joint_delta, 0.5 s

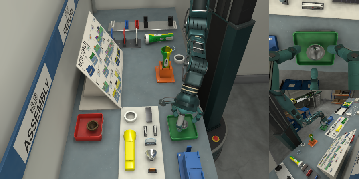R joints -54 8 89 -12 -59 -161, 340 327 59, 0 0 -100, -79 -61 0, 69, tips 0 -43 153, 37 21 152, -37 22 152. Torso joints 790. Base. Camera 762 806 878, -29 -64 -72, -90 44 -3

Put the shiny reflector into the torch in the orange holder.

R503498454495547509483t500510500i493496500m507496500 B500500500
